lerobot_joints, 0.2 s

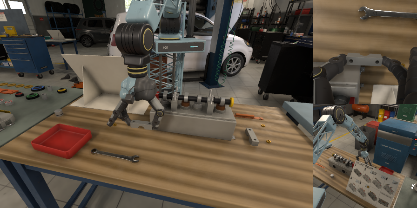R joints 11 54 -17 86 21 45 77, 764 -282 80, -1 2 -100, -40 -92 -1, 75, tips 0 -52 176, 30 108 170, 0 47 178, -30 95 176. Torso joints 578. Base. Camera 1221 -312 394, -87 16 -47, 18 98 0
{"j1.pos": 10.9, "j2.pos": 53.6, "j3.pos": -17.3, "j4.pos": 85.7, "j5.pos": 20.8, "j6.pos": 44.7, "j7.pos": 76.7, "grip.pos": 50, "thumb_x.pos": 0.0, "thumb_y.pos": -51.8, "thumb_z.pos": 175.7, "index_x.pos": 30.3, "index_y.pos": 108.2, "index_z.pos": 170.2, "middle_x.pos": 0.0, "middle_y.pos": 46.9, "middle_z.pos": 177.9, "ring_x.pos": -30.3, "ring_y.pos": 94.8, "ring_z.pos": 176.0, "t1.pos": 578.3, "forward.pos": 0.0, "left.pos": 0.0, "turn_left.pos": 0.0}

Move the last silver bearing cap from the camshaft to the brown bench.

{"j1.pos": 11.3, "j2.pos": 56.5, "j3.pos": -16.4, "j4.pos": 85.5, "j5.pos": 21.7, "j6.pos": 41.7, "j7.pos": 76.1, "grip.pos": 40, "thumb_x.pos": 0.0, "thumb_y.pos": -29.3, "thumb_z.pos": 172.7, "index_x.pos": 30.3, "index_y.pos": 108.9, "index_z.pos": 169.8, "middle_x.pos": 0.0, "middle_y.pos": 13.8, "middle_z.pos": 170.8, "ring_x.pos": -30.3, "ring_y.pos": 94.7, "ring_z.pos": 176.1, "t1.pos": 578.5, "forward.pos": 0.2, "left.pos": 0.0, "turn_left.pos": 0.0}
